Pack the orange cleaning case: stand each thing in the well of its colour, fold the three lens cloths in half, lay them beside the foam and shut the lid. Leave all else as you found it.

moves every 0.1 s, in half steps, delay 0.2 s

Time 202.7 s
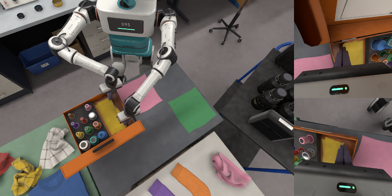C567 R447744348481597487582523553002e392662385 L476744306481597488418477447002e529659374

L509494505508500487500
L509494505508500487500
hold
L504500501
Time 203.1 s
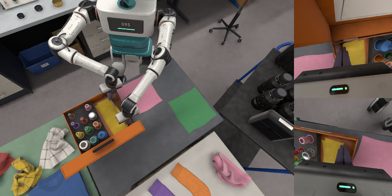C567 R447744348481597487582523553002e392662385 L477743307489599493417487446002e523661374

R500500500502500500500 L502498500500500498500
hold
hold
hold
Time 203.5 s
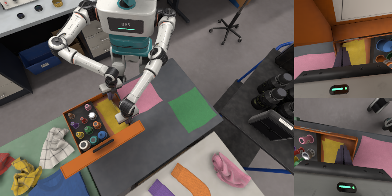C567 R447744348481597488582523553002e392662385 L478742307493600495416491446002e520663375

hold
hold
R500500500500500500512 L500500500500500502512
hold
hold
